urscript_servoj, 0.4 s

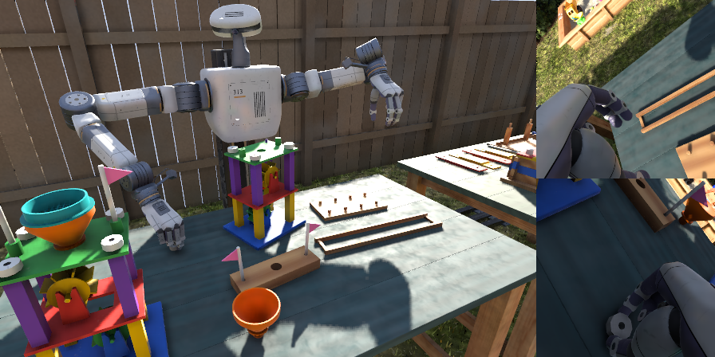R joints 96 84 -126 113 78 -25 2, 457 -366 17, 0 1 -100, 86 50 0, 14, tips 15 24 125, 15 61 126, 7 44 71, -10 40 63, -21 39 57. L joints 123 77 -102 123 81 -78 48, 479 320 302, 0 0 -100, -100 0 0, 60, tips 15 -9 124, 24 -84 125, 6 -84 125, -10 -40 66, -22 -40 59. Torso joints 589. Base. Camera 1243 -389 529, -85 34 -40, 39 92 -4
servoj([1.6842, 1.4676, -2.2013, 1.9645, 1.3533, -0.4413, 0.0274]) # right
rq_move(218) # right
set_thumb([0.015, 0.024, 0.125]) # right
set_index([0.015, 0.061, 0.126]) # right
set_middle([0.007, 0.044, 0.071]) # right
set_ring([-0.010, 0.040, 0.063]) # right
set_little([-0.021, 0.039, 0.057]) # right
servoj([2.1536, 1.3431, -1.7762, 2.1541, 1.4087, -1.3577, 0.8334]) # left
rq_move(96) # left
set_thumb([0.015, -0.009, 0.124]) # left
set_index([0.024, -0.084, 0.125]) # left
set_middle([0.006, -0.084, 0.125]) # left
set_ring([-0.010, -0.040, 0.066]) # left
set_little([-0.022, -0.040, 0.059]) # left
set_torso([0.589])
set_base([0.000, 0.000, 0.0000])

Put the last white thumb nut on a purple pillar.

servoj([1.7405, 1.5390, -2.1402, 2.0385, 1.4813, -0.5669, -0.1390]) # right
rq_move(255) # right
set_thumb([0.017, 0.041, 0.121]) # right
set_index([0.018, 0.046, 0.121]) # right
set_middle([0.007, 0.044, 0.067]) # right
set_ring([-0.010, 0.040, 0.060]) # right
set_little([-0.021, 0.039, 0.054]) # right
servoj([2.1542, 1.3441, -1.7759, 2.1551, 1.4088, -1.3581, 0.8334]) # left
set_index([0.024, -0.085, 0.125]) # left
set_middle([0.006, -0.085, 0.125]) # left
set_ring([-0.010, -0.040, 0.065]) # left
set_little([-0.021, -0.040, 0.059]) # left
set_base([0.000, 0.000, -0.0002])
